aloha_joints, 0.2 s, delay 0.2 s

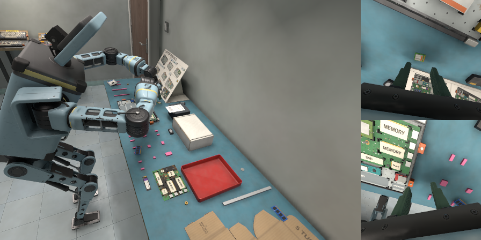R joints 116 28 -82 100 96 -100 42, 470 -102 91, -16 0 -99, 52 -85 -8, 43. L joints 126 26 -104 77 81 -71 -116, 666 167 56, 31 5 -95, -17 99 0, 43. Torso joints 352. Base. Camera 254 -980 713, 39 72 -58, 90 -42 9
[2.207, 0.450, -1.821, 1.349, 1.416, -1.237, -2.025, 0.39, 2.030, 0.488, -1.426, 1.754, 1.675, -1.741, 0.727, 0.39, 0.352, 0.000, 0.000, 0.000]

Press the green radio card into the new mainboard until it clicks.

[2.202, 0.444, -1.821, 1.354, 1.411, -1.234, -2.012, 0.39, 1.987, 0.889, -1.408, 2.124, 1.594, -1.694, 0.275, 0.39, 0.351, 0.000, 0.000, 0.000]
